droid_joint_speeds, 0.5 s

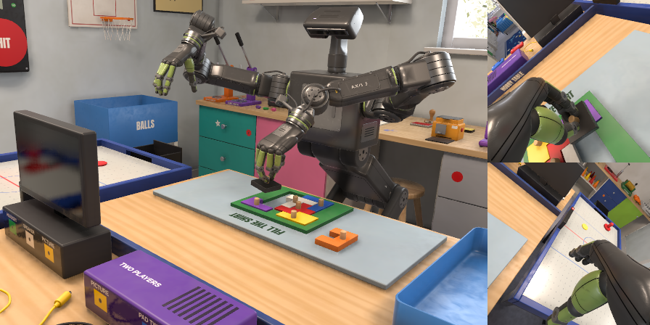R joints 104 49 -67 98 -104 98 -135, 515 -237 262, 0 0 -100, 100 0 0, 96, tips 15 -12 123, 21 106 124, 4 106 125, -13 107 122, -28 104 102. L joints 121 41 -124 101 82 -43 58, 561 154 94, 1 -11 -99, -98 18 -3, 5, tips 15 -34 125, 24 -55 126, 7 -54 126, -10 -41 62, -22 -40 56. Torso joints 238. Base. Camera 1426 848 436, -72 -64 -27, -67 74 4

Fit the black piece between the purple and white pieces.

[0.00, 0.00, 0.00, 0.00, 0.00, 0.00, 0.00, 0.00, 0.000, 0.000, 0.000, 0.000, 0.000, 0.000, 0.000, 0.000, 0.000, 0.000, 0.000, 0.000, 0.000, 0.000, 0.000, -0.14, 0.07, 0.06, 0.10, -0.30, -0.14, 0.40, 1.00, 0.000, 0.000, 0.000, 0.000, 0.000, 0.000, 0.000, 0.000, 0.000, 0.000, 0.000, 0.000, 0.000, 0.000, 0.000, 0.001, 0.000, 0.000, 0.000]
